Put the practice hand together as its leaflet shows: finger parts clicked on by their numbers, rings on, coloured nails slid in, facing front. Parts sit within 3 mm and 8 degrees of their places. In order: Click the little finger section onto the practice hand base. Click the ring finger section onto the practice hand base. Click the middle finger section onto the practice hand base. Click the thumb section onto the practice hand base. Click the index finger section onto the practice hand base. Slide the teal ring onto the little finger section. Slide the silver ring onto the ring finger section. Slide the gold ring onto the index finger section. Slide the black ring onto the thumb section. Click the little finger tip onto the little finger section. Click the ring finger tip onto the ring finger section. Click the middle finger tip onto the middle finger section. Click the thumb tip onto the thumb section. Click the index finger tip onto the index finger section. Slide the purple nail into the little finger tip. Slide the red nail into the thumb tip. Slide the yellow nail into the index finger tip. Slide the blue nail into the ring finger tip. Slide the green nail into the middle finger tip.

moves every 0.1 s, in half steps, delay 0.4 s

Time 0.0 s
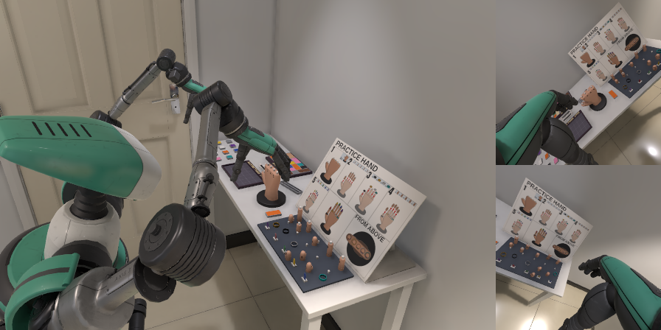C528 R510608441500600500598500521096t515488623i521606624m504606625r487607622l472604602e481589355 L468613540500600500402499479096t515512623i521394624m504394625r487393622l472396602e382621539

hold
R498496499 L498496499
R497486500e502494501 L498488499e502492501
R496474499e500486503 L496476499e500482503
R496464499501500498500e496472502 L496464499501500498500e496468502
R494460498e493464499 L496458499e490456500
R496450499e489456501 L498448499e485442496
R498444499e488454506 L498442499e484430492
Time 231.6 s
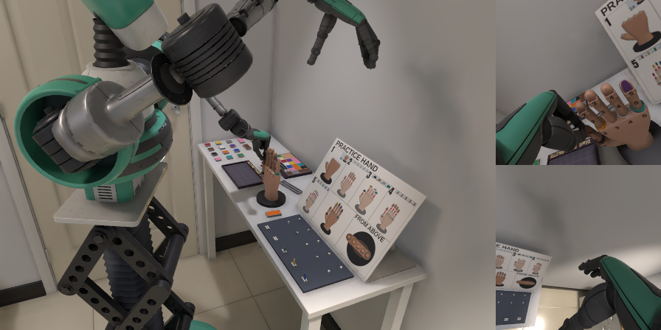C528 R552543448500600500600500495096t515488623i521606624m504606625r487607622l472604602e490527379 L520662569516598510416519449000t516462624i517450625m506455562r490457556l478458551e432563579

Lt500502500i499496501
Lt501504500i499493502m500500501
Lt501509499i498485500m500501505r500501504l500500503
Lt500506499i499488500m500501506l501502505
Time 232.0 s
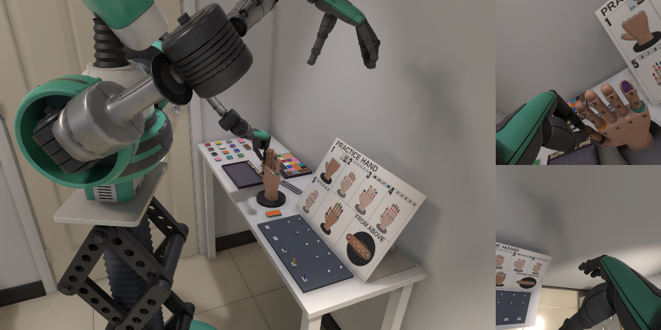C528 R552543448500600500600500495096t515488623i521606624m504606625r487607622l472604602e490527379 L520662569516598510416519449000t515464625i517450625m506455562r490457556l478458551e432563579

Lt499502500i499492500r500502507l501503505
Lt499498500i500499499l501502504
Lt500496500m500502504r500501505l500500503
Lt500497500i500502499m500501504r500500502l500500502
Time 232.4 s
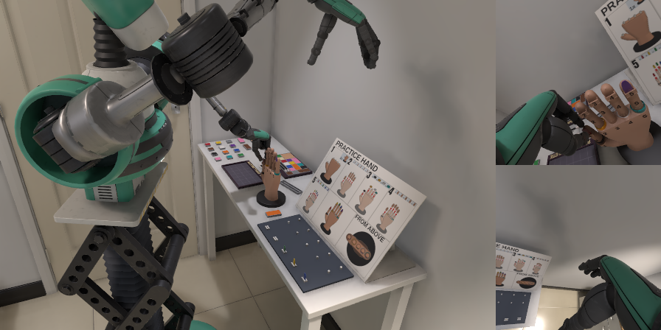C528 R552543448500600500600500495096t515488623i521606624m504606625r487607622l472604602e490527379 L520662569516598510416519449006t516470624i516442626m506455565r490458558l478458552e432563579

Lm500501504r500500502l500500502
hold
Lm500500502r500500501
L500492500m500499502
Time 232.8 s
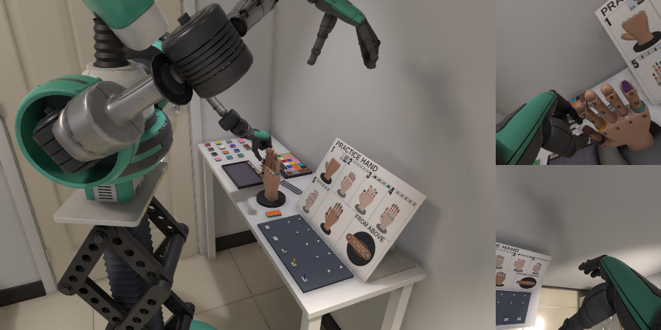C528 R552543448500600500600500495096t515488623i521606624m504606625r487607622l472604602e490527379 L520662569516598510416519449006t515469624i516438625m507457570r490460564l479460558e432563579

L498472499
L498446499
L499418497500502500500
L504408483
L509420449499504502500
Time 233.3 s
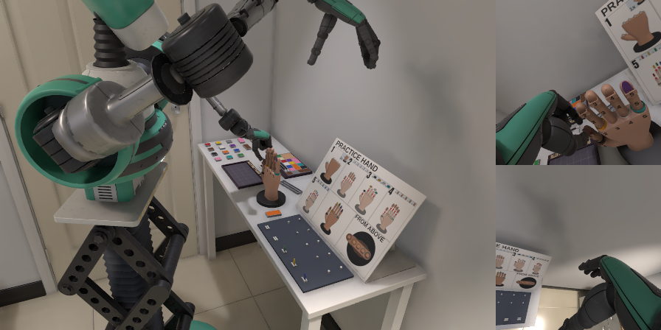C528 R552543448500600500600500495096t515488623i521606624m504606625r487607622l472604602e490527379 L520661569516598510416519449005t515468624i515438625m507457574r490460566l479461559e432563579

L514446416498504503500
L520472396497506505500
L522492388497506505500
L524504387497506505500
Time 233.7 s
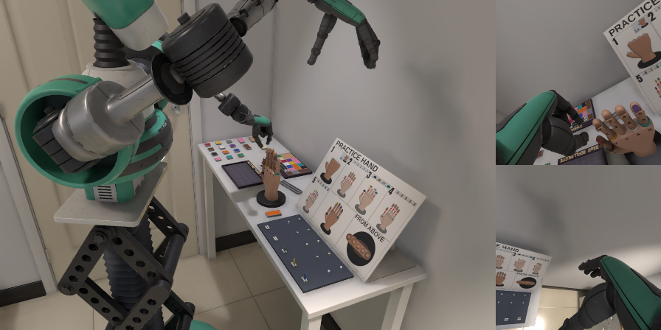C528 R552543448500600500600500495096t515488623i521606624m504606625r487607622l472604602e490527379 L520645567516598510416519450005t515468624i515438625m507456574r490460566l479461559e425558578

L521510387497504505500
L521516387497504505500
L521520387498506506500
L521524390498506506500e607556471
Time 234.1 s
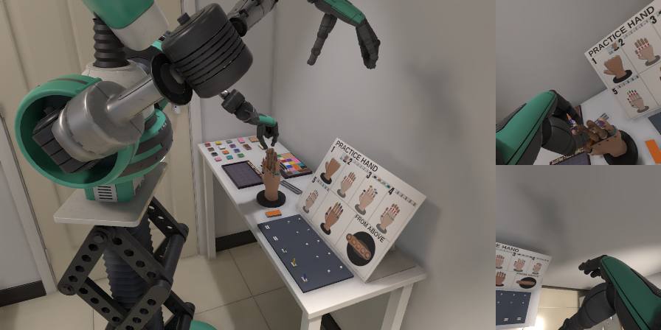C528 R552543448500600500600500495096t515488623i521606624m504606625r487607622l472604602e490527379 L524640546514599508413516453005t515468624i515438625m507456574r490460566l479461559e431561579

L521528390497506505500e606550462
L521530390497504505500e603552452
L519536393497504505500e595556442
L519540393497506505500e587554435
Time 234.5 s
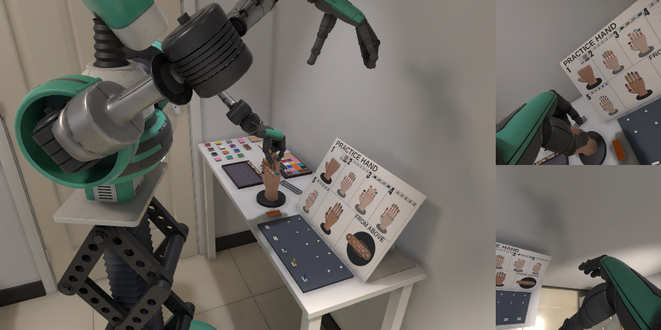C528 R552543448500600500600500495096t515488623i521606624m504606625r487607622l472604602e490527379 L528643523510599506411512456005t515468624i515438625m507456574r490460566l479461559e450572578

L520544396497506505500
L519548398497504505500
L518554402498504503500
L517560404498504503500
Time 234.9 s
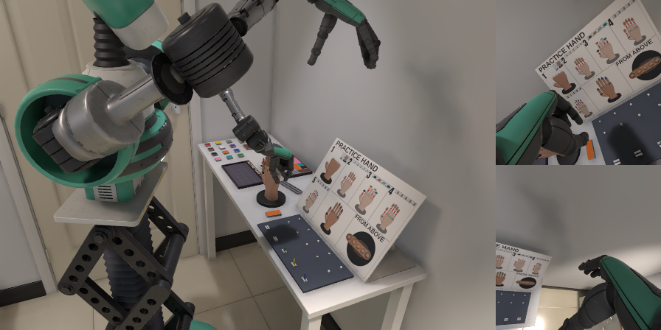C528 R552543448500600500600500495096t515488623i521606624m504606625r487607622l472604602e490527379 L532649504507600504410508458005t515468624i515438625m507456574r490460566l479461559e470583568

L516568410498504503500e542544417
L516576417498504503500
L514582428498504503500
L510588444
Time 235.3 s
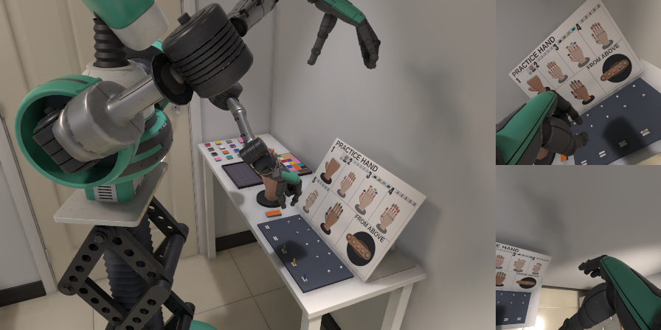C528 R552543448500600500600500495096t515488623i521606624m504606625r487607622l472604602e490527379 L535659484504600502408504461005t515468624i515438625m507456574r490460566l479461559e485593553

L505584463499502502500
L502568482e497524467
L502546494e498512482
L502524501
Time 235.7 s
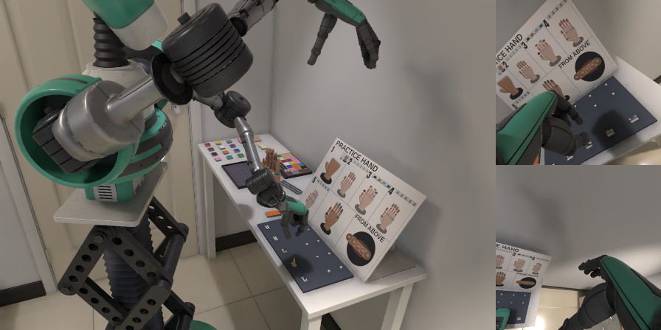C528 R552543448500600500600500495096t515488623i521606624m504606625r487607622l472604602e490527379 L539676465500600501407501463005t515468624i515438625m507456574r490460566l479461559e492602537

hold
hold
hold
L502504501
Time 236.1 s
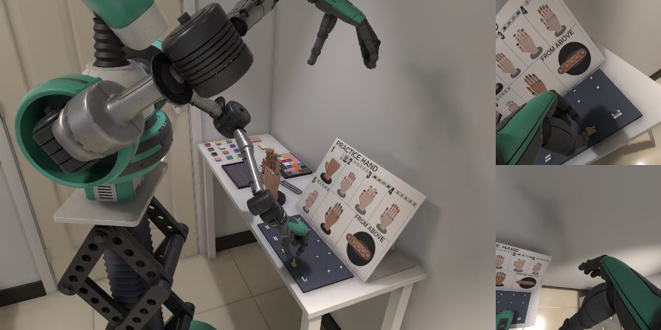C528 R552543448500600500600500495096t515488623i521606624m504606625r487607622l472604602e490527379 L539688461500600501407500464005t515468624i515438625m507456574r490460566l479461559e491608529

L504510500
L503514499
L500514500
L498512499
L500508500
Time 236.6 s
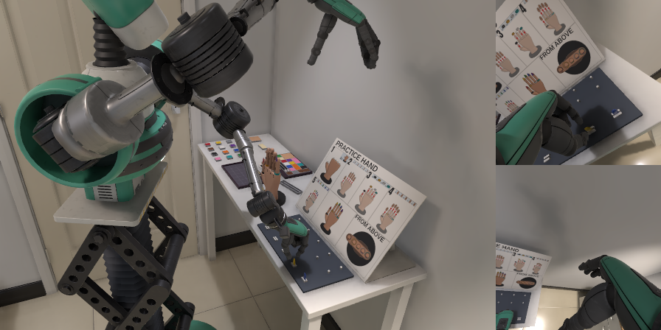C528 R552543448500600500600500495096t515488623i521606624m504606625r487607622l472604602e490527379 L539689461500600501407500464005t515468624i515438625m507456574r490460566l479461559e491609528

hold
hold
Lt500497500i500502500
Lt500495500i501504500
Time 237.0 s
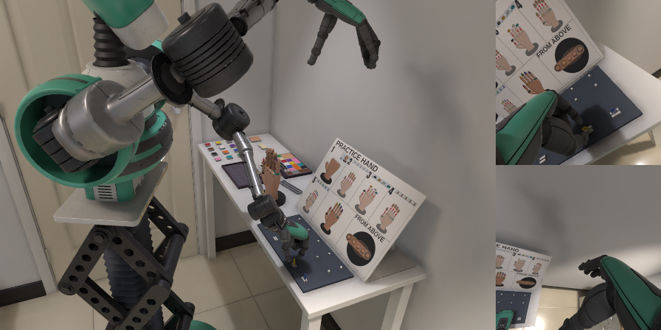C528 R552543448500600500600500495096t515488623i521606624m504606625r487607622l472604602e490527379 L540692461500600500407500464005t515468624i515438625m507456574r490460566l479461559e491610527

hold
Lt500495500i501504500
Lt500495500i500504500
Li500504500
Lt500495500i500504500
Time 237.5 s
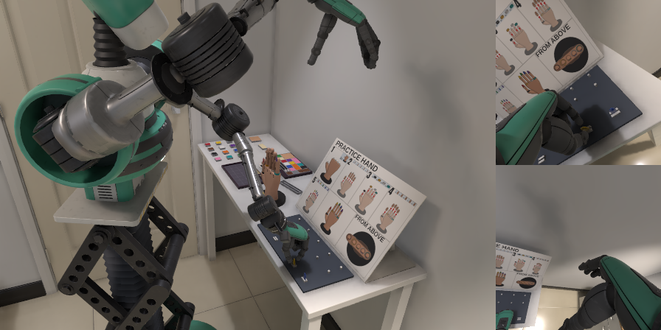C528 R552543448500600500600500495096t515488623i521606624m504606625r487607622l472604602e490527379 L540692461500600500407500464002t515466624i516440625m507456574r490460566l479461559e491610527

Li500505500
Lt500497499i500503499
Lt500493497i501507497m500500497r500500498l500500498
Lt501491496i502509496r500500497l501500497
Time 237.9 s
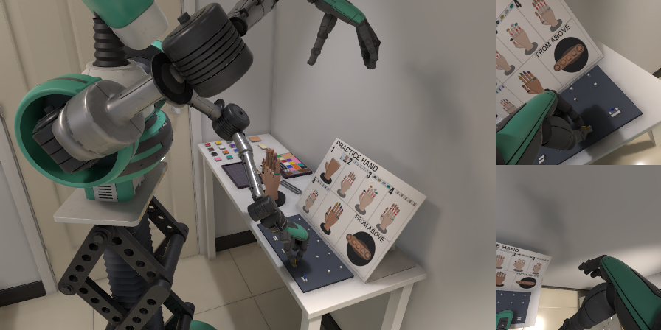C528 R552543448500600500600500495096t515488623i521606624m504606625r487607622l472604602e490527379 L540692461500600500407500464000t515461625i516444625m507456574r490460566l479461559e491610527

L499496502t501488496i501507497m500500497
L497490501t501487496i501507497m500500497r500500497l501499497
L498482499m500500497r500500497
L500480500m500500497l500500498
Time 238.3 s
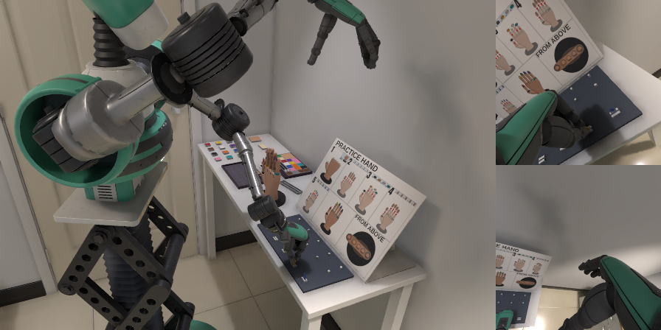C528 R552543448500600500600500495096t515488623i521606624m504606625r487607622l472604602e490527379 L540692461500600500407500464000t515460625i516448626m507456574r490460566l478461559e491610527

L500486500m500500497r500500497l500500498
L500494500
Lm500500497r500499497l500499498
hold
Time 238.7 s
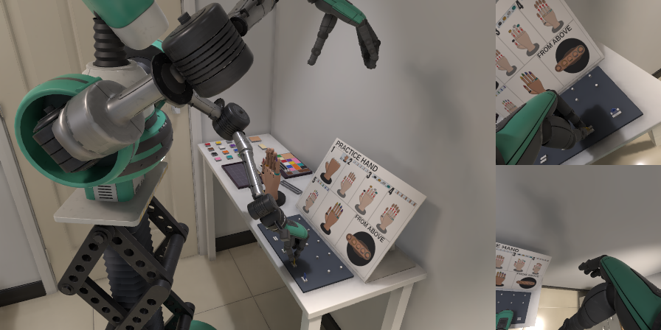C528 R552543448500600500600500495096t515488623i521606624m504606625r487607622l472604602e490527379 L540690461500600500407500464000t515461625i517449625m507456570r490460562l479460555e491609528

Li501506498m500500497r500499498l500499498
L499488502
L500466504
L499438513m500499499r500499499e508472529
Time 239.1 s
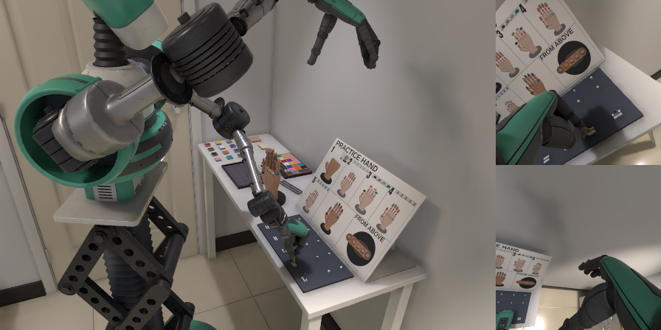C528 R552543448500600500600500495096t515488623i521606624m504606625r487607622l472604602e490527379 L540689461500600500407500464000t515461625i517449625m507456567r490460559l479460553e491609528

L496416528501498498500e507460545
L490406548e499456561
L486406565501496498500t502486496r499499499e486456572
L485414578502496497500e476454577
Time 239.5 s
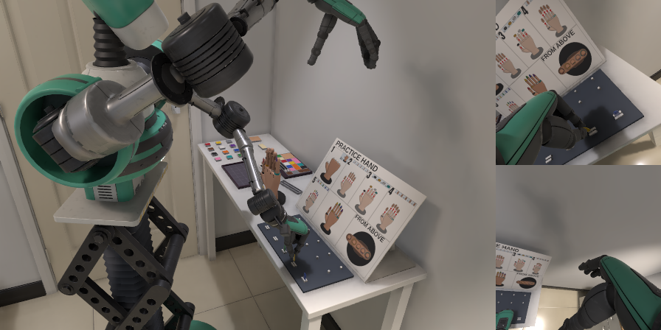C528 R552543448500600500600500495096t515488623i521606624m504606625r487607622l472604602e490527379 L539686461500600501407500464000t515461625i517449625m507456564r490459557l478459551e491608530

L484420587503494495500e467452581
L481430592502494497500e457452582
L480436597502494497500e446452579
L480442601503494495500e436450577
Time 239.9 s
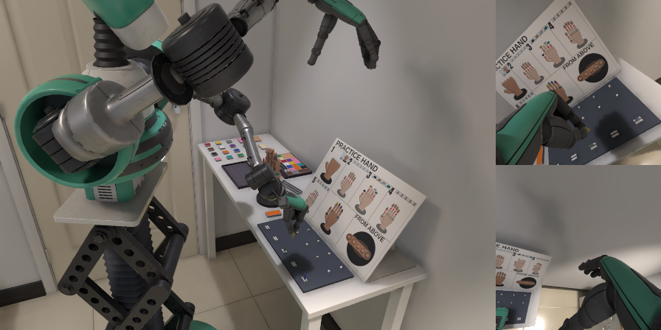C528 R552543448500600500600500495096t515488623i521606624m504606625r487607622l472604602e490527379 L538671468501600501407502463000t515460625i517449625m507455563r490458556l478459551e491600541

L480448604503494495500e425448575
L479454606503492495500e420446568
L480456608503492495500
L480460608503494495500
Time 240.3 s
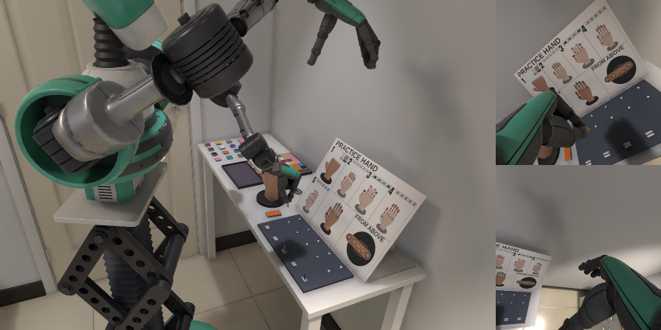C528 R552543448500600500600500495096t515488623i521606624m504606625r487607622l472604602e490527379 L535656486505600502409505459000t515460625i517448626m507455563r490458556l478459551e482590557

L479464610503494495500
L478470612503492495500
L478474612503492495500
L478480612503492495500
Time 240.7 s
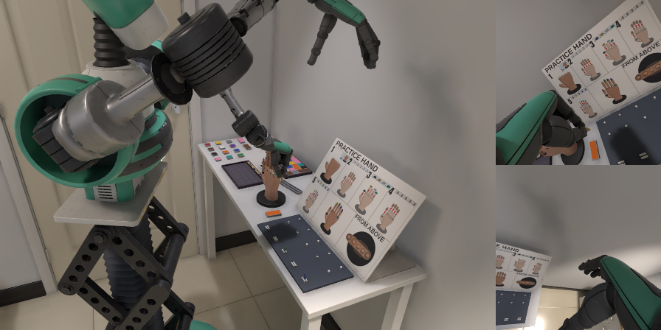C528 R552543448500600500600500495096t515488623i521606624m504606625r487607622l472604602e490527379 L531644509509600504411510455000t515460625i517448626m507455563r490458556l478459551e466579571

L478488615503494495500
L480496611503494495500
L481508602503494495500e431472493
L484520580503494495500e456482495
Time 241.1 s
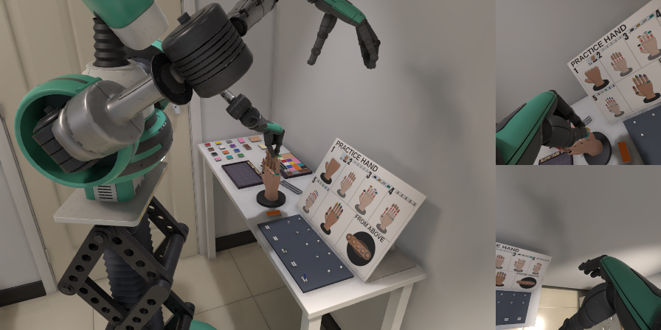C528 R552543448500600500600500495096t515488623i521606624m504606625r487607622l472604602e490527379 L527638532512599507414514451000t515460625i517448626m507455563r490458556l478459551e445568579

L490528553e481496497
L495526526501498498500e500498500
L499516509
hold
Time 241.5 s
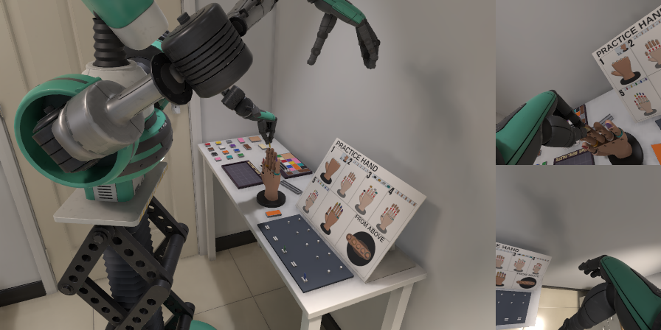C528 R552543448500600500600500495096t515488623i521606624m504606625r487607622l472604602e490527379 L523637552515599509416517448000t515460625i517448626m507455563r490458556l478459551e428559578

hold
hold
L501504498497506505500
L503510499495510508500
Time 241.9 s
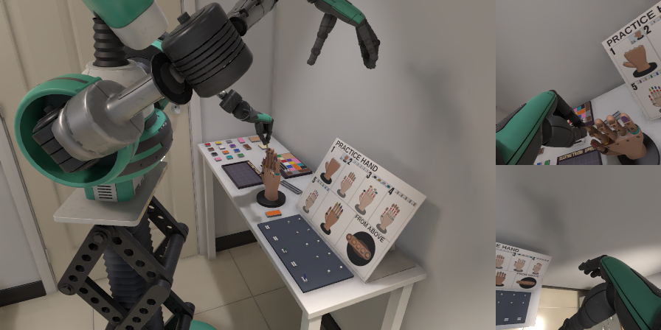C528 R552543448500600500600500495096t515488623i521606624m504606625r487607622l472604602e490527379 L522642561516598510418519446000t515459625i516448626m507455563r490458556l478459551e426559578

L505514503496508507500
L505512503
L502510501
L502506501
L501506503
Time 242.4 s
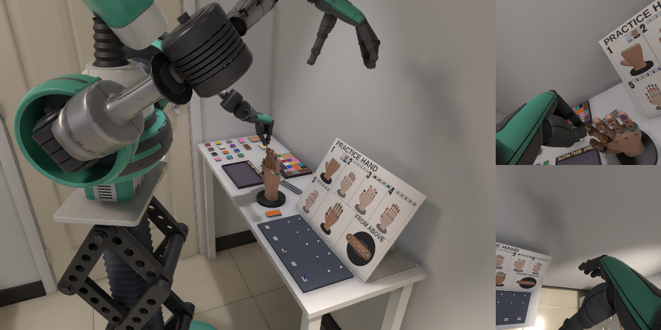C528 R552543448500600500600500495096t515488623i521606624m504606625r487607622l472604602e490527379 L522643561514599508416516449000t515459625i516448626m507455563r490458556l478459551e426558578

L502508501t503487496r500499500
L502508501
L504504500
hold
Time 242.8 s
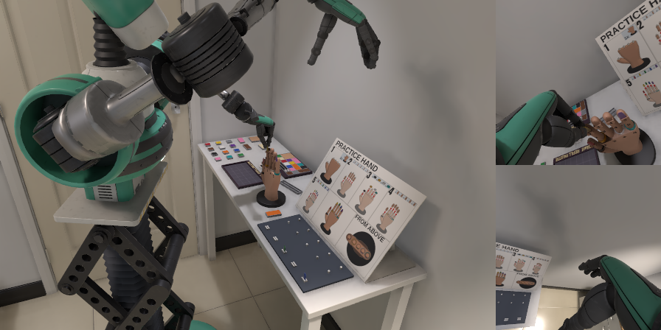C528 R552543448500600500600500495096t515488623i521606624m504606625r487607622l472604602e490527379 L522645562513599507415515450000t515459625i516448626m507455563r490458556l478459551e427559578

L502500501
L502500501
hold
hold
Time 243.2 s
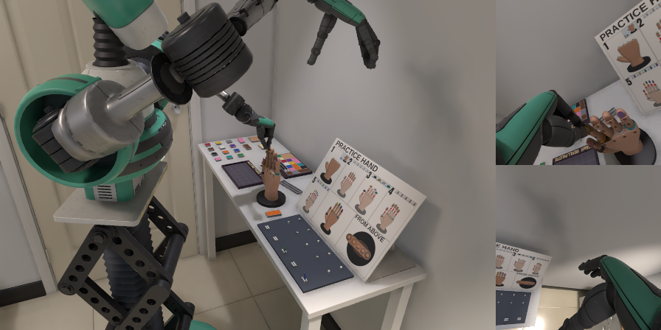C528 R552543448500600500600500495096t515488623i521606624m504606625r487607622l472604602e490527379 L523647562513599507415515450000t515460625i517448626m507455563r490457556l478459551e428559578

Lt501493498i500503499
Lt500499500i500499500
Lt500501500
Lt500501500i500498501
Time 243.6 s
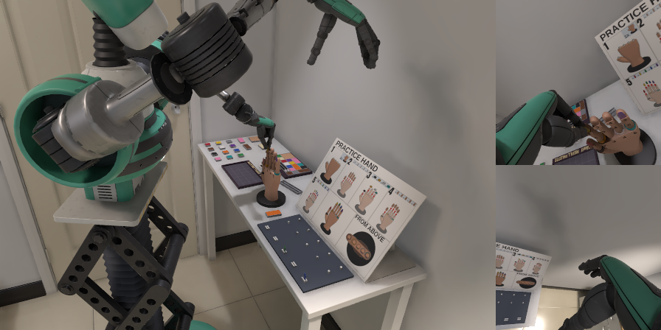C528 R552543448500600500600500495096t515488623i521606624m504606625r487607622l472604602e490527379 L523647562513599507415515450000t515460625i517448626m507455563r490457556l478459551e428560578

Lt500501500i499497501
Lt500501500i499495501
Lt500507499i498488500m500501504r500502503l500500502
Lt500507498i498484500m500502507r500501503l500501503
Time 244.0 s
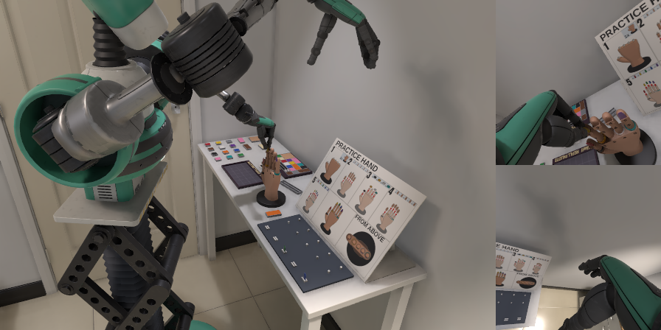C528 R552543448500600500600500495096t515488623i521606624m504606625r487607622l472604602e490527379 L523647562513599507415515450000t515462626i517448626m507455563r490457556l478459551e428560578

Lt500504499i498483499m500502508r500502507l501502506
Li500496498m500500506r500500504
Li500504499r500501503l500500503
Lt500499500i501507500m500500502r500500502l500500502
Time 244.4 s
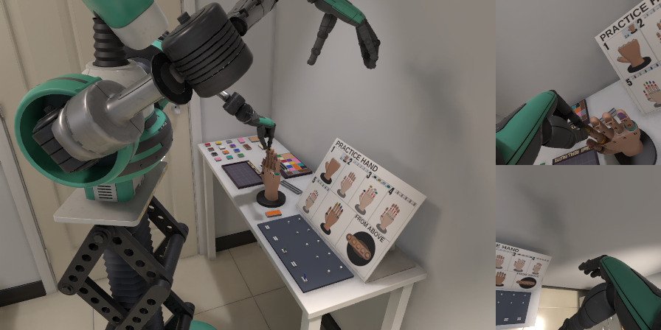C528 R552543448500600500600500495096t515488623i521606624m504606625r487607622l472604602e490527379 L523647562513599507415515450000t515464626i516445626m507455564r490457556l478459551e428560578

Lm499500502r500500502l500500502
Lr500500502l501501502
Lr500500502
hold
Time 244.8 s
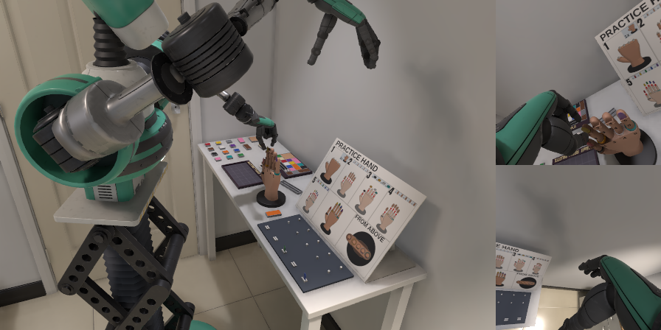C528 R552543448500600500600500495096t515488623i521606624m504606625r487607622l472604602e490527379 L523647562513599507415515450008t515468625i515434625m507457572r490459562l479461557e428560578

Lr500501501
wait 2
L502482489500502500500
L504466472
L510460440501502503500
L517468411500504504500
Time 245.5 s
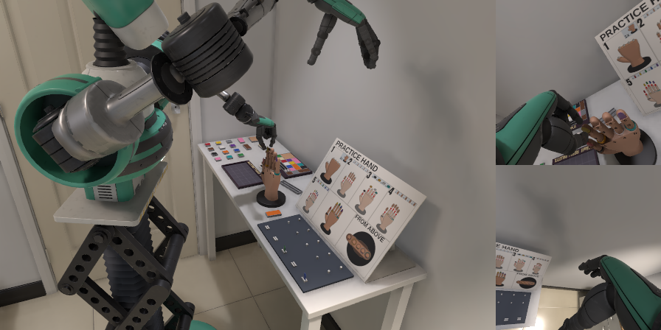C528 R552543448500600500600500495096t515488623i521606624m504606625r487607622l472604602e490527379 L523647562513599507415515450005t515468625i516438625m506457574r490460566l479461559e428560578

L523480391498506506500
L525492385
L524502382498504503500
L524508382498504503500
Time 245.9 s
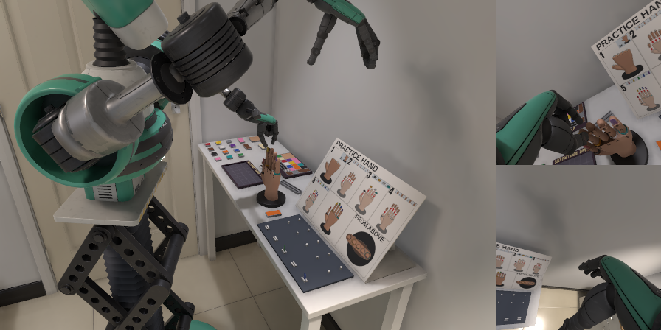C528 R551543448500600500600500495096t515488623i521606624m504606625r487607622l472604602e490527379 L524641554512599507414514451005t515468625i516438625m506457574r490460566l479461559e428560579

L524514382497506505500
L523518384497506505500
L523522384e608552451
L522526385498504503500e606548440
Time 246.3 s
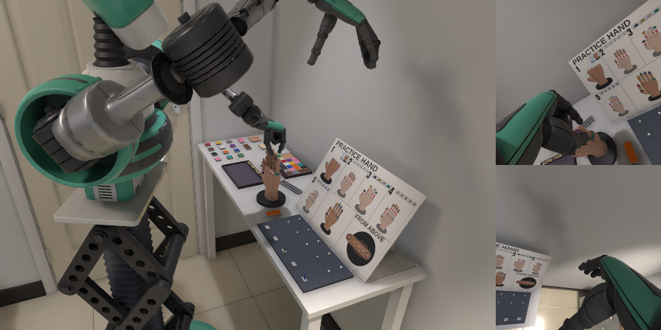C528 R552543448500600500600500495096t515488623i521606624m504606625r487607622l472604602e490527379 L529639531510599506412511454005t515468625i516438625m506457574r490460566l479461559e444568579

L524530387500504504500
L522534388498506506500
L522538388
L523542391498504503500
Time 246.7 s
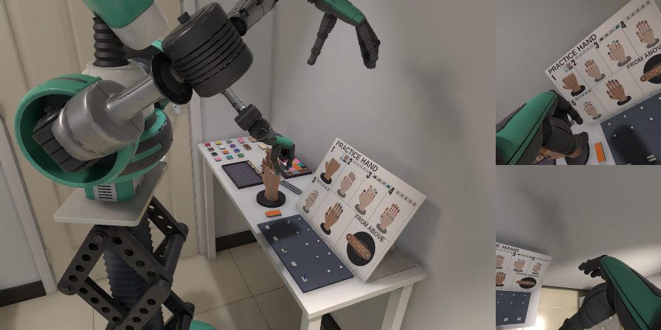C528 R552543448500600500600500495096t515488623i521606624m504606625r487607622l472604602e490527379 L533643508507600504411508456005t515468625i516438625m506457574r490460566l479461559e465579572

L522548393498504503500e559540409
L521552394498504503500e550534408
L520558399497504501500
L518566402496504502500
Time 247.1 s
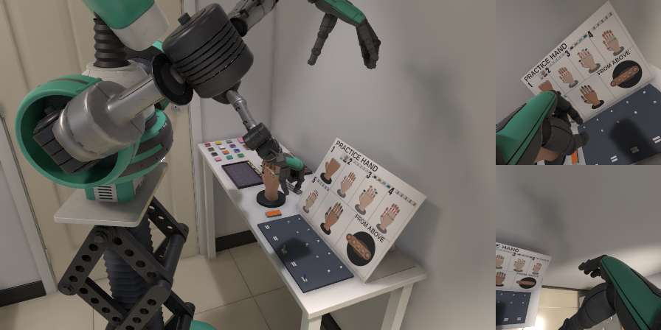C528 R552543448500600500600500495096t515488623i521606624m504606625r487607622l472604602e490527379 L538650485504600503409505459005t515468625i516438625m506457574r490460566l479461559e484589557

L517576411498504503500
L516584420499504502500
L513590437e501534425
L509590453497502501500e495530437
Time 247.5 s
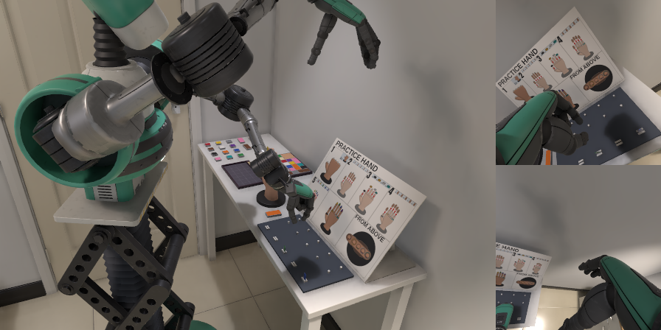C528 R552543448500600500600500495096t515488623i521606624m504606625r487607622l472604602e490527379 L542661464502600502408502461005t515468625i516438625m506457574r490460566l479461559e494597538

L505576474
L502558489
L502534501
hold
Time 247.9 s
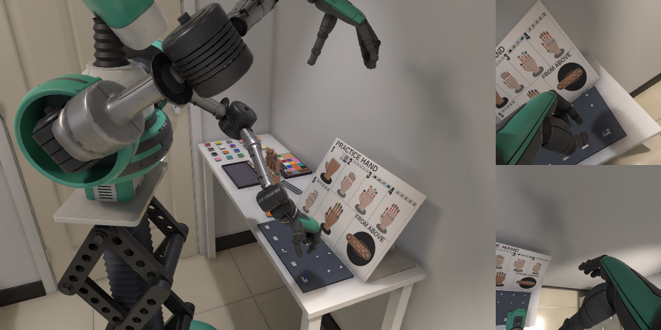C528 R552543448500600500600500495096t515488623i521606624m504606625r487607622l472604602e490527379 L545678449500600501407500463005t515468625i516438625m506457574r490460566l479461559e496605520

hold
hold
hold
L500506500501500498500
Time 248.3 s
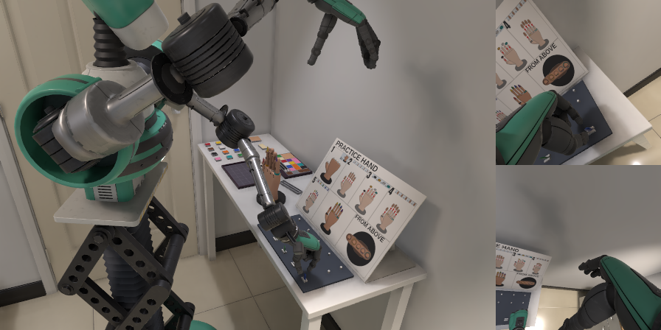C528 R552543448500600500600500495096t515488623i521606624m504606625r487607622l472604602e490527379 L545688446499600501407499464005t515468625i516438625m506457574r490460566l479461559e494610513

L499512502
L499516502
L500516500
L500512500
L500508500
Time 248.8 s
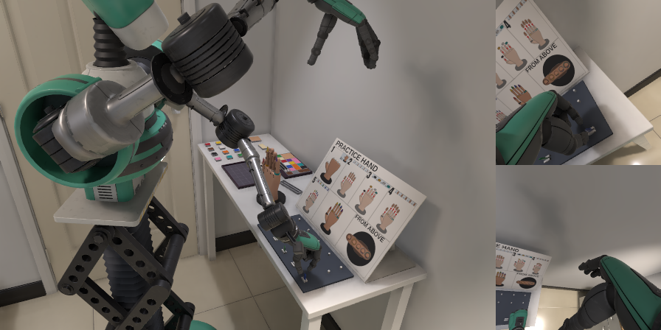C528 R552543448500600500600500495096t515488623i521606624m504606625r487607622l472604602e490527379 L546689446500600500407500464005t515468625i516438625m506457574r490460566l479461559e494610513

hold
hold
hold
Lt500494500i500505500
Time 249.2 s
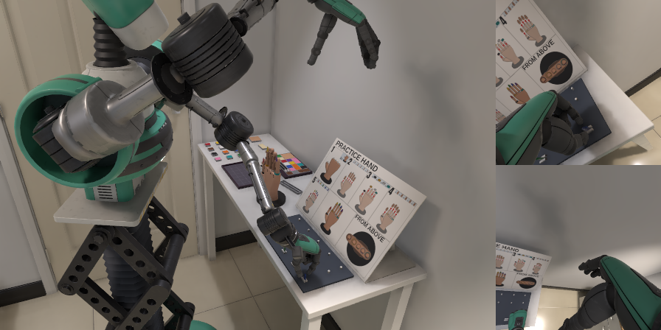C528 R552543448500600500600500495096t515488623i521606624m504606625r487607622l472604602e490527379 L545692446500600501407500464005t515468625i516438625m506457574r490460566l479461559e493611512

hold
Lt500494500i500505500
Lt500494500i501505500
Lt500494500i501505500
Li501505500
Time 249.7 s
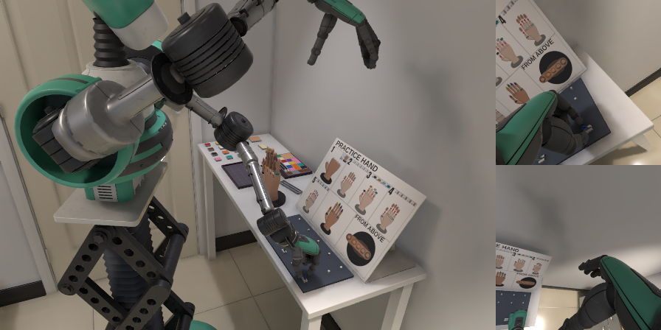C528 R552543448500600500600500495096t515488623i521606624m504606625r487607622l472604602e490527379 L546692446500600501407500464004t515467625i516439626m506457574r490460566l479461559e493611512

L500496500t500496499i500503499
L500492500t501492497i501508497m501500498r500500498l500499498
L500488500t501490496i501509496m501500497r500500497l501500497
L500482500i501506497
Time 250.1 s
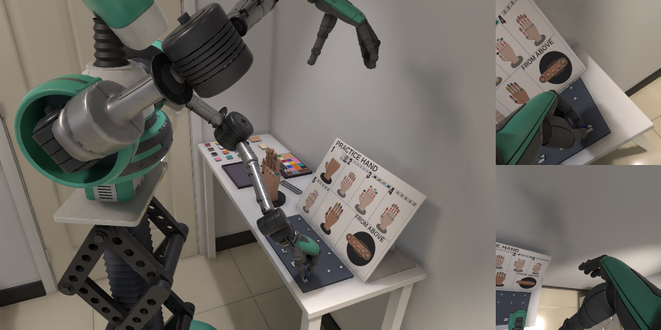C528 R552543448500600500600500495096t515488623i521606624m504606625r487607622l472604602e490527379 L546692446500600501407500464000t515460625i516445626m506457574r490460566l479461559e493611512

L500482500i501504497m500500497r500500497l501499497
Lm500500497r500500497l501500498
Li501505497m500500497l500500498
Li501508497m500500497r500500497l500500498
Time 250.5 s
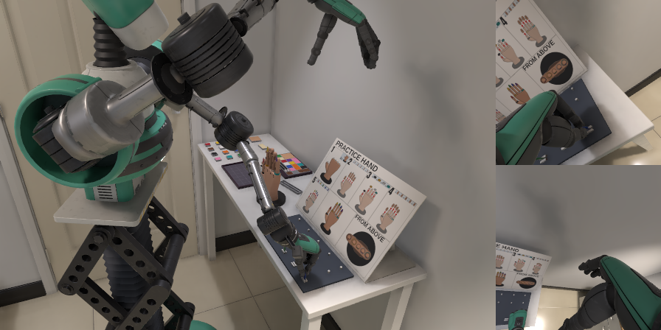C528 R552543448500600500600500495096t515488623i521606624m504606625r487607622l472604602e490527379 L546691446500600501407500464000t515460625i517448626m506457572r490460564l479461558e494611512

hold
L499496502t502493497m500500497r500499497l500499498
L498478503
L498454511501500498500m500500497r500499498l500499498e513478525
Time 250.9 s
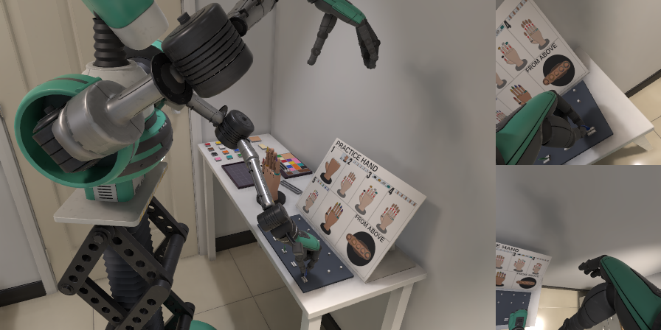C528 R552543448500600500600500495096t515488623i521606624m504606625r487607622l472604602e490527379 L546689446500600501407500464000t515458624i516445625m507457569r490460561l479461555e494610513

L495430530e513468546
L491416551501498498500e508464569
L486412572502496497500t501491497m500499499r500499499l500499499e498464584
L483418585502494497500e492462590
